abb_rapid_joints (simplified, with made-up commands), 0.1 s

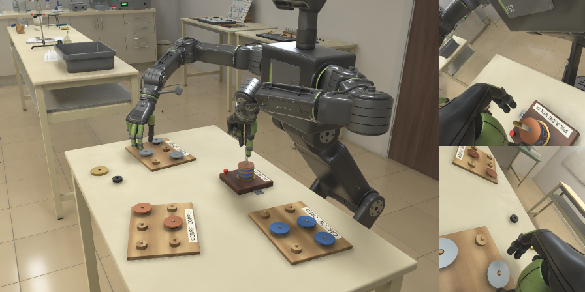R joints 95 57 -103 105 82 -42 12, 515 -195 58, 3 2 -100, 77 64 3, 56, tips 15 11 124, 24 82 125, 6 82 125, -10 40 66, -22 39 59. L joints 101 58 -98 125 125 -61 -51, 305 116 119, -1 -3 -100, 34 94 -3, 56, tips 15 -11 125, 24 -82 126, 7 -82 126, -10 -40 64, -21 -39 58. Torso joints 409. Base. Camera 907 1089 605, -43 -81 -39, -89 46 0
T_ROB_R: MoveAbsJ [94.6,57.5,-102.7,105.5,82.1,-42.5,12.0], v10, fine, tool0;
T_ROB_R: g_MoveTo 55.8;
T_ROB_R: Set_thumb [15.1,11.1,124.0];
T_ROB_R: Set_index [23.6,81.8,125.3];
T_ROB_R: Set_middle [6.4,82.0,124.9];
T_ROB_R: Set_ring [-10.1,40.1,65.9];
T_ROB_R: Set_little [-21.7,39.2,59.4];
T_ROB_L: MoveAbsJ [101.3,57.6,-98.1,125.3,125.2,-60.7,-51.4], v10, fine, tool0;
T_ROB_L: g_MoveTo 56.2;
T_ROB_L: Set_thumb [14.9,-10.9,124.8];
T_ROB_L: Set_index [23.8,-82.3,125.7];
T_ROB_L: Set_middle [6.8,-81.9,125.6];
T_ROB_L: Set_ring [-9.8,-39.8,63.9];
T_ROB_L: Set_little [-21.1,-39.0,57.6];
Set_torso [408.8];
Set_base [0.0,0.0,0.0];

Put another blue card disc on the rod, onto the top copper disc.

T_ROB_R: MoveAbsJ [94.4,57.4,-102.7,105.4,81.8,-42.4,12.1], v10, fine, tool0;
T_ROB_R: Set_thumb [15.1,11.4,124.0];
T_ROB_R: Set_index [23.5,81.3,125.3];
T_ROB_R: Set_middle [6.3,82.1,124.9];
T_ROB_R: Set_ring [-10.2,40.1,65.6];
T_ROB_R: Set_little [-21.2,39.2,59.0];
T_ROB_L: MoveAbsJ [105.6,61.6,-97.0,124.5,129.2,-64.8,-50.9], v300, fine, tool0;
T_ROB_L: g_MoveTo 55.5;
T_ROB_L: Set_thumb [15.0,-11.0,124.8];
T_ROB_L: Set_index [23.8,-82.0,125.7];
T_ROB_L: Set_middle [6.0,-82.1,125.6];
T_ROB_L: Set_ring [-9.8,-39.8,65.9];
T_ROB_L: Set_little [-21.1,-39.0,59.6];
Set_torso [410.2];
